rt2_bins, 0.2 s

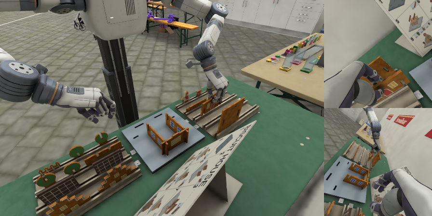R 478 -284 274, 6 21 -98, 26 94 22, 31, tips 15 24 124, 23 70 126, 6 70 125, -10 40 67, -22 39 60. L 536 195 152, 1 0 -100, -100 -1 -1, 2, tips 15 -37 124, 24 -54 126, 6 -54 125, -9 -41 57, -22 -42 52. Base. Camera 914 -356 618, -64 44 -63, 59 81 -4

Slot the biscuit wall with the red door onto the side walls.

0 128 128 128 128 128 128 172 128 128 128 128 128 128 128 128 128 128 128 128 128 128 128 114 96 134 128 128 128 255 128 128 128 128 128 128 128 128 128 127 127 127 128 128 128 128 128 128
